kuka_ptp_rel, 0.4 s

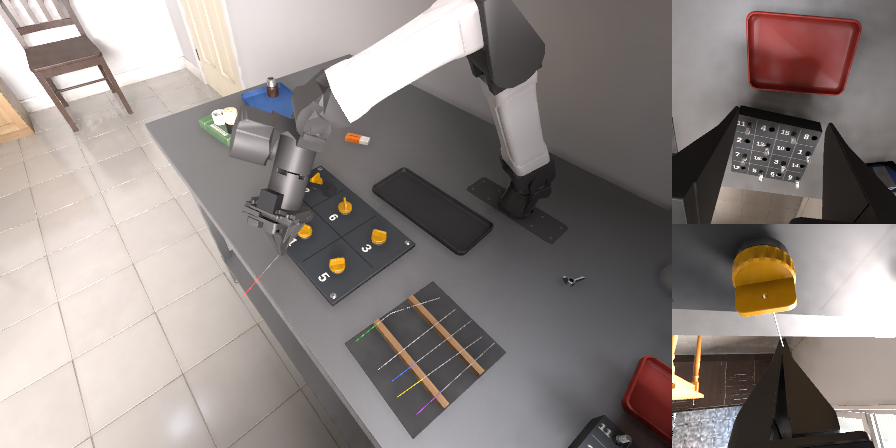R joints -28 33 85 36 62 -46, 512 -487 37, 56 22 -80, -41 91 -3, 0. L joints 46 16 83 79 89 44, 259 47 138, 2 -4 -100, 4 100 -3, 75. Camera 646 -159 496, -40 -52 -75, -78 62 -1

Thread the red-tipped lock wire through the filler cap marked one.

R: PTP_REL {A1 -0.18, A2 -0.34, A3 0.53, A4 -0.24, A5 -0.23, A6 -0.44}
